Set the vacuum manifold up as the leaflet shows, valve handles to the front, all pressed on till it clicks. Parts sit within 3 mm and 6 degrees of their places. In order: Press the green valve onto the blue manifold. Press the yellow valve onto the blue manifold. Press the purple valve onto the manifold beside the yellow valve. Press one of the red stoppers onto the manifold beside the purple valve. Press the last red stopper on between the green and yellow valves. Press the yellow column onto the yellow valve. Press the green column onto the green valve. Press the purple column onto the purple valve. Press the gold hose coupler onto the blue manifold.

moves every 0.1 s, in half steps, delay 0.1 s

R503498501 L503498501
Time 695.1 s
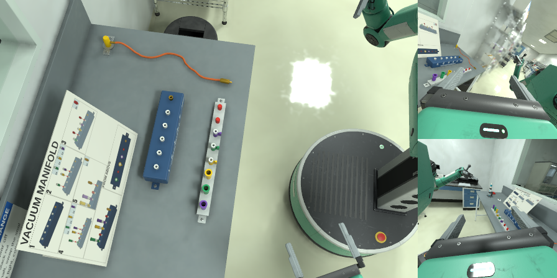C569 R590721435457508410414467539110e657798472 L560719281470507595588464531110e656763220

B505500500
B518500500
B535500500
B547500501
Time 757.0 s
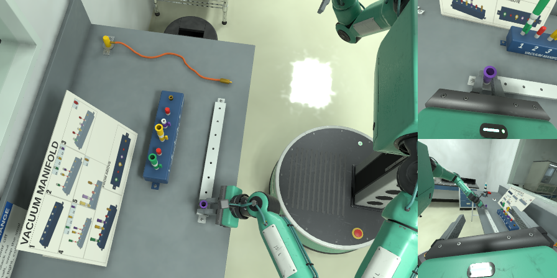C569 R566721439457508410414467538110e632798476 L496795311421560512515499599018e574734223

L489412520
L484408539
L482418558
L479432577
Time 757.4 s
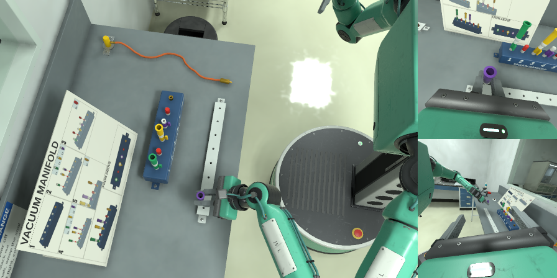C569 R566721439457508410414467538110e632798475 L494779315421560513515499599018e571729224

L479444588
L478456595
L479466597e419510583
L475476598
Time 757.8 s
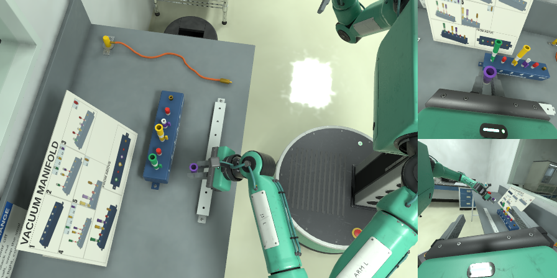C569 R565721439457508410414467538110e632798475 L489767333421561512515499599018e556732236

L473484599
L469494599
L464500597
L455510592
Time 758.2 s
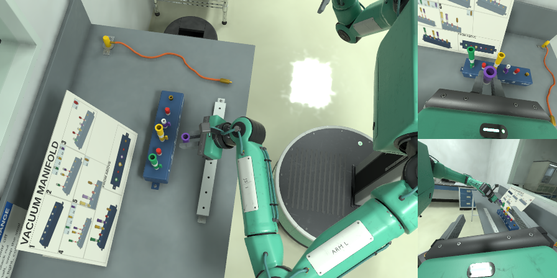C569 R566721439457508410414467538110e632798475 L483764353421561512515499599018e541734255

L448518581
L446522561
L449524542
L458520523
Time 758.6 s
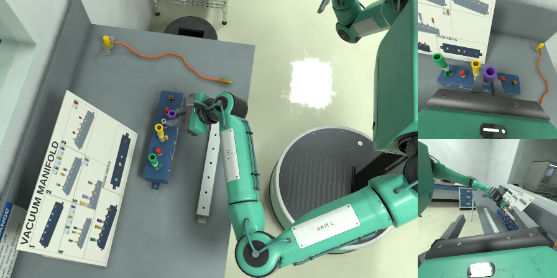C569 R566721439457508410414467538110e632798476 L472767370422561512514499599018e533737272

L470516511
L486508502
hold
L502498499
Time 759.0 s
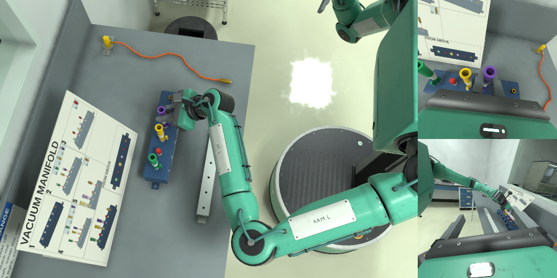C569 R566721439457508410414467538110e632798475 L465771374421561512515499599018e531738277

hold
L501500497
L501510497
L502520499
L503522501498500501500
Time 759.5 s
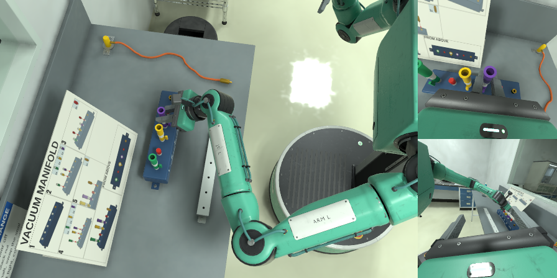C569 R566721439457508410414467538110e632798475 L465773374421561513515499599018e532739277

L502520499
L501522497
L501524497
L500524500
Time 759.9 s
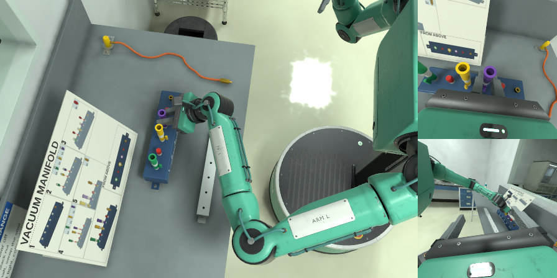C569 R566721439457508410414467538110e632798475 L465777374421560512515499599018e532741278

L499532498
L499534498
L499530498
L500514500
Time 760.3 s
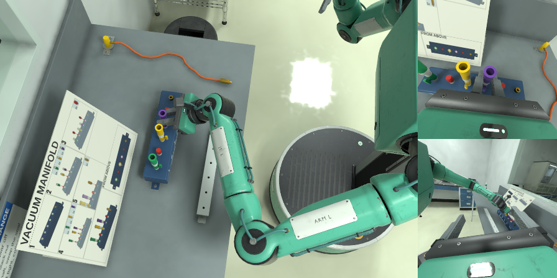C569 R566721439457508410414467538110e632798475 L465777374420558512515499599018e533742278

L500498500
L502496499
L502494499
hold
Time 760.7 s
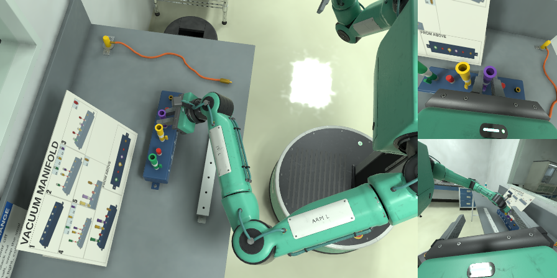C569 R565721439457508410414467538110e632798476 L465777374422561512515500599018e532741278

hold
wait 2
L502504499
L502512499
L502508499
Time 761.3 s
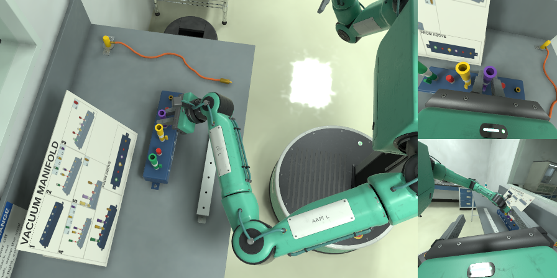C569 R566721439457508410414467538110e632798476 L465777374421561512515500599018e532741278

L500504500502500499512
L500502500
hold
hold
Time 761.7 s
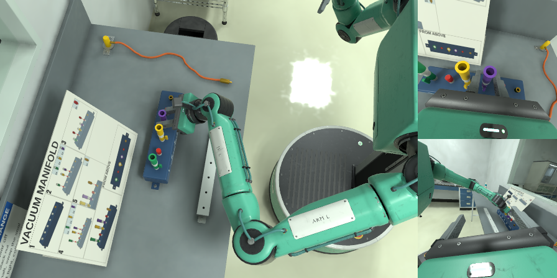C569 R565721439457508410414467538110e632798475 L465778374421560512515499599030e532741278

L507494497
L524484494
L543470494499500498500
L563462499498500490500
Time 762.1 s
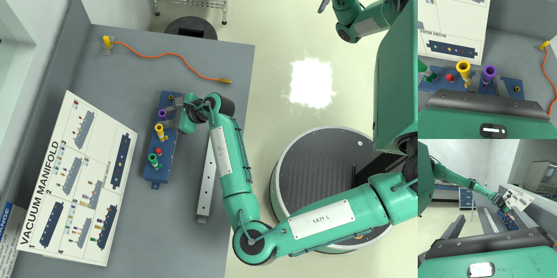C569 R566721439457508410414467538110e632798476 L467777374421560512515499599030e533741277

L572462506496500480500
L567474514494500472500
L561486524494502466500
L555500531494502461500
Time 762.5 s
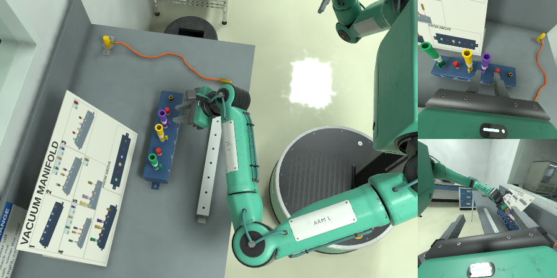C569 R566721439457508410414467538110e632798475 L480770375429570511515499599030e531737277

L550506535494500461500
L546512541493500464500
L543516543493502464500
L539520544495502463500
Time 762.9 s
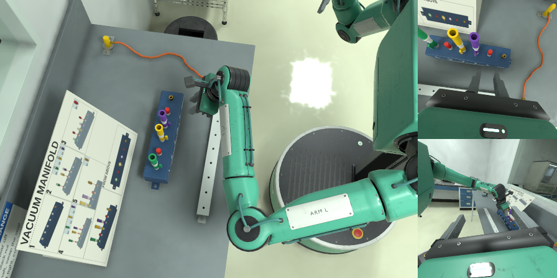C569 R566721439457508410414467538110e632798475 L490771383450586508515500599030e528736287

L537520545494500461500
L535520546495500463500
L533522545495502463500
L533524545495502463500
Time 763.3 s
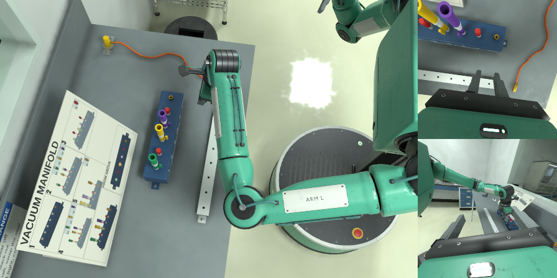C569 R566721439457508410414467538110e632798475 L497776392476597504516500599030e527738300

L533522545493502464500
L530520544493500464500
L530522544495500463500
L530522544496502465500
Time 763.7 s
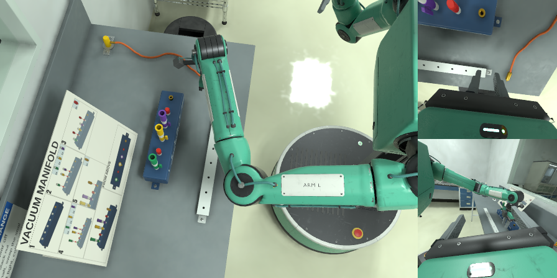C569 R566721439457508410414467538110e632798476 L504781402503600499517500598030e528740314

L530522544495502463500e512500573
L530520544493502464500e511486576
L529518542494500466500e514486577
L528516538495500469500e519492573
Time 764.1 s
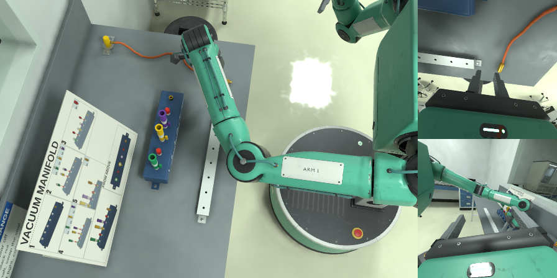C569 R566721439457508410414467538110e632798476 L510786412529595495519500598030e530740329

L523512533497500473500e521494567
L521510528498500481500e517490554
L519508522498500490500e511486541
L512504512e506488524
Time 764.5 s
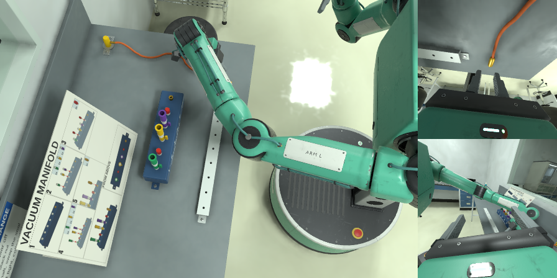C569 R566721439457508410414467538110e632798476 L514789420548587492519499598030e533738342

hold
hold
hold
hold
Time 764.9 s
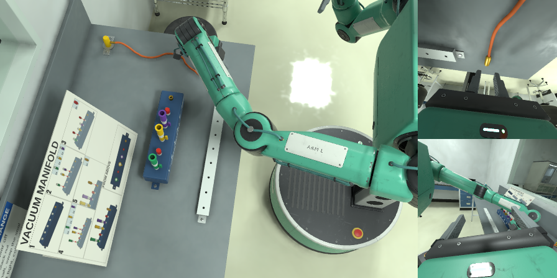C569 R566721439457508410414467538110e632798476 L516790421549587491519500598030e534737345

hold
L503498497
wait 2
L503498497
hold
L503502497
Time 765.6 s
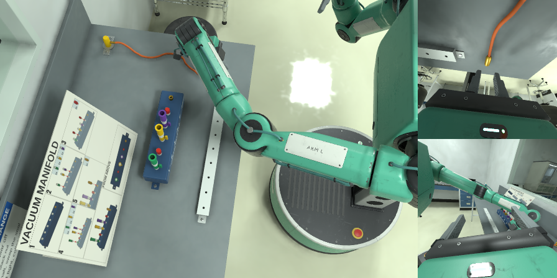C569 R566721439457508410414467538110e632798476 L516790421549587491519500598030e534737344

L507524495500502500500
L508546494
L508554494500502500500
L503548497
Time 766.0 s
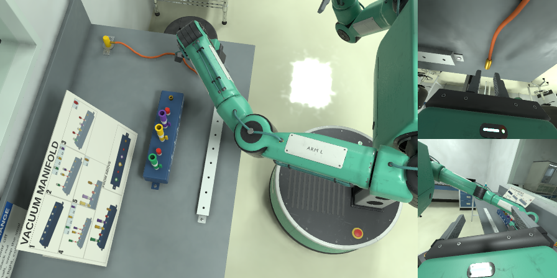C569 R566721439457508410414467538110e632798476 L517795421549587491519500598030e535740344

L503532497
L501516497
L501506497
hold
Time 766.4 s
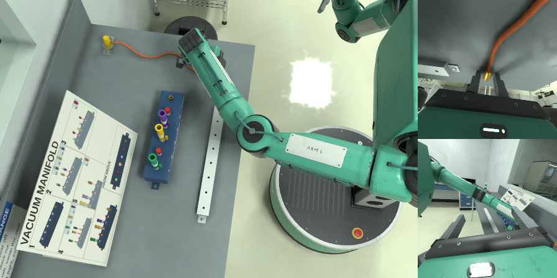C569 R566721439457508410414467538110e632798476 L517802421549587490520500598030e536743346

hold
L501504497500500500470
hold
hold
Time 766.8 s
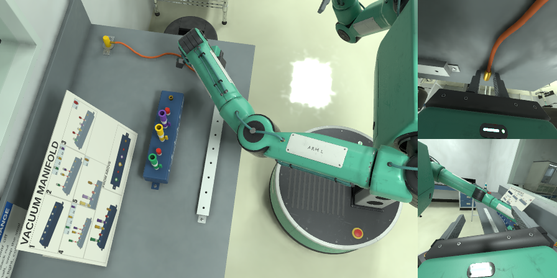C569 R566721439457508410414467538110e632798476 L517802421549587490520500598026e537743346

hold
hold
hold
L499484498501500502500
L493464499502500506500
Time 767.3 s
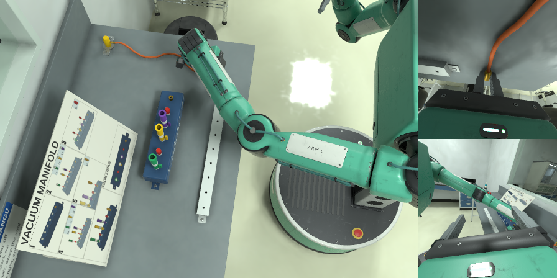C569 R566721439457508410414467538110e632798476 L517802421549587490520500598014e537743346

L481452497504500518500
L472456495505498531500e476468465
L467466495508498538500
L463472494508498538500
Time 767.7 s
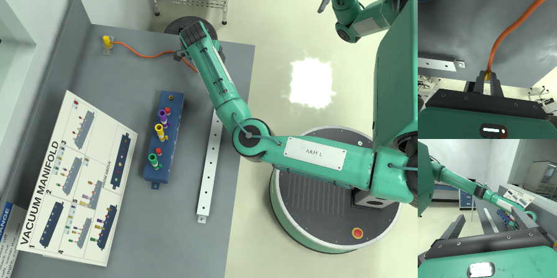C569 R566721439457508410414467538110e632798476 L512794420535593493519500598014e533739341

L462476493508498538500
L459474492509500540500
L460476489509500540500
L459478485506498539500
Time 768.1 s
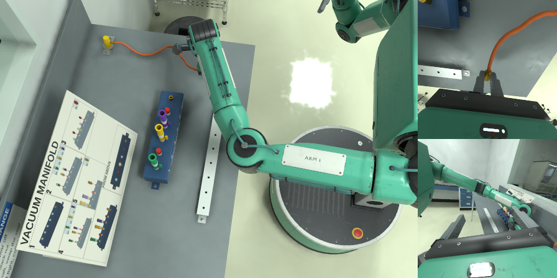C569 R566721439457508410414467538110e632798476 L504789419508600499519500598014e529734332

L460478483506498539500
L462480482508498538500
L460480478509498540500
L459480476507498541500e490482463
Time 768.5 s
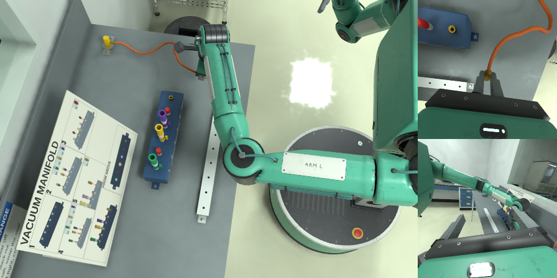C569 R566721439457508410414467538110e632798476 L495785416480598503517500599014e526730324

L464482477506500539500e491480465
L464484477506500539500
L462484473508498538500
L463484470508498538500
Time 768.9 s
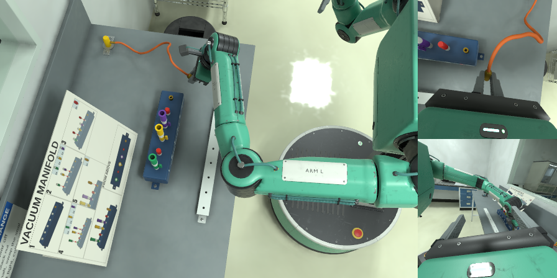C569 R566721439457508410414467538110e632798476 L487782411453588507517501599014e524727316

L466486471506500539500
L467486469507498541500
L468488471509498540500
L467488469508498538500
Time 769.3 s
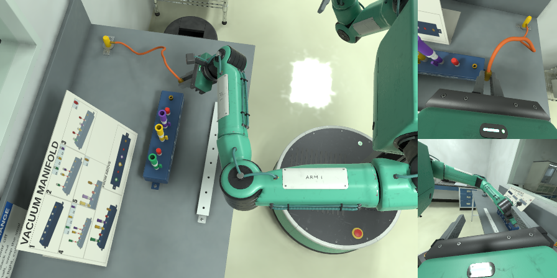C569 R566721439457508410414467538110e632798476 L480779405431571511515500599014e524726309

L470490472506500534500
L476492475505500531500
L479498476502500521500
L480500480503498512500
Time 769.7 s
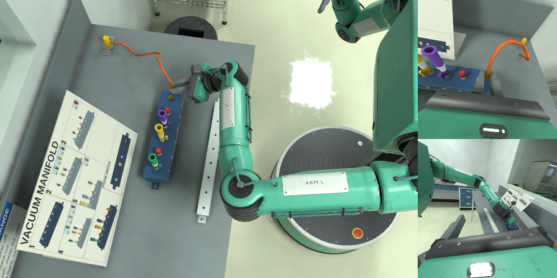C569 R566721439457508410414467538110e632798476 L473778400416553513515499599014e524728303

L487500486
hold
hold
hold
L501512497
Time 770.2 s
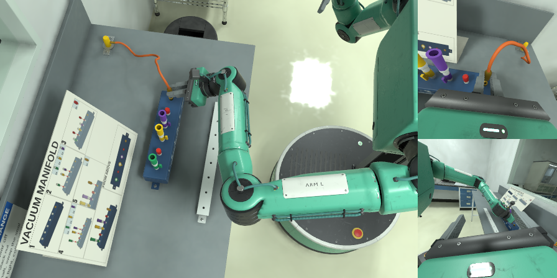C569 R566721439457508410414467538110e632798476 L471778398414550513514499599014e524729301

L499528498
L501530497
L502524499
L502522499
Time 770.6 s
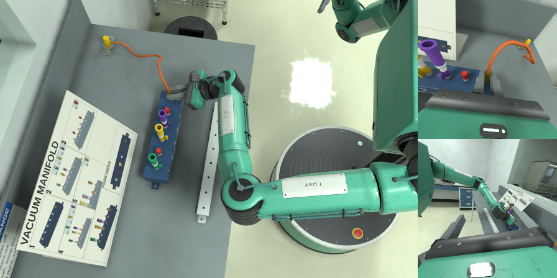C569 R566721439457508410414467538110e632798476 L471783398414550513514499599014e525731301

L501524497
L501526497
L499532498
L499538498
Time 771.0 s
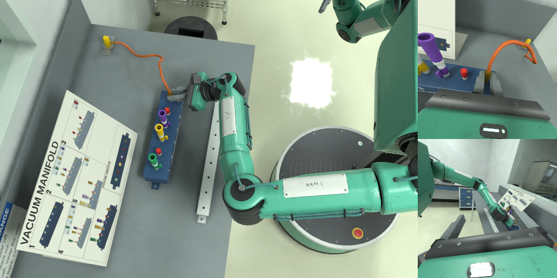C569 R566721439457508410414467538110e632798476 L471785398413548513514499599014e525733302

L498542496
L498542496
L498540496
hold
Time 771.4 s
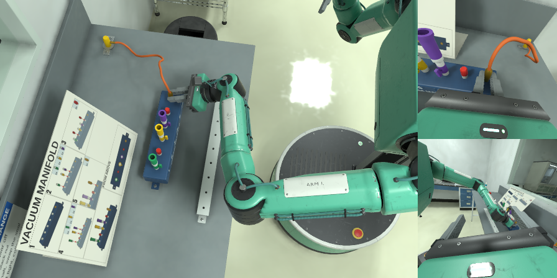C569 R566721439457508410414467538110e632798475 L471787398413547513514499599015e526735303

L499528498
L501512497
L501498497
L503494497
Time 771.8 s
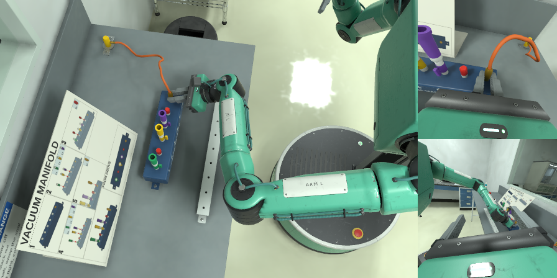C569 R566721439457508410414467538110e632798476 L471788398413548513514499599014e526735303

hold
hold
hold
hold
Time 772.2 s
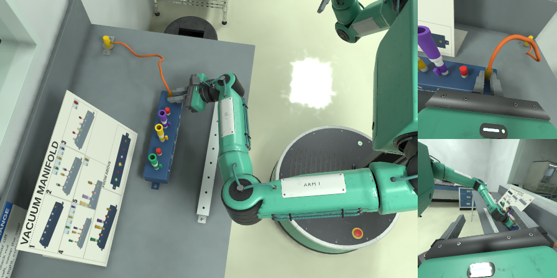C569 R566721439457508410414467539110e632798476 L471788398414550513514499599014e526734302

L503492497
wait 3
L503496497
L503502497500500500516
hold
hold
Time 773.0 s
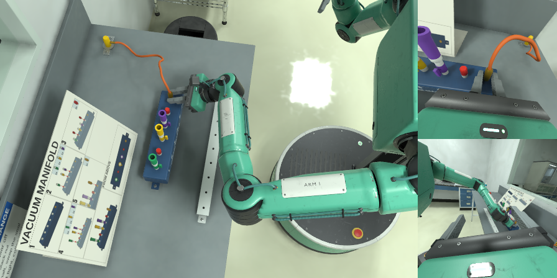C569 R566721439457508410414467538110e632798476 L471788398415550513514499599030e526734302

hold
L506498499
L524484496
L547466493
